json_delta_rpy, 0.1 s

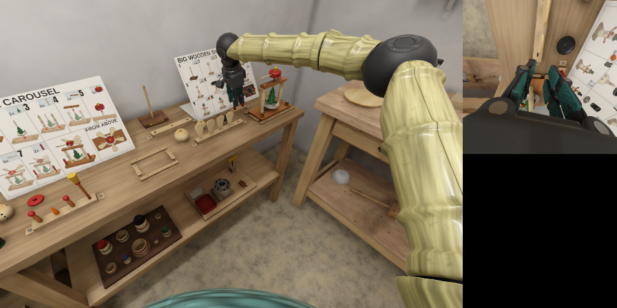R 945 19 964, 25 -12 -96, 83 54 15, 26. Base. Head 3 43. Camera 133 4 1392, 73 3 -68, 5 -100 0

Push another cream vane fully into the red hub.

{"arm": {"position": {"x": -1.0, "y": 3.4, "z": -4.2}, "rotation": {"roll": 1.2, "pitch": 2.9, "yaw": 1.8}}}
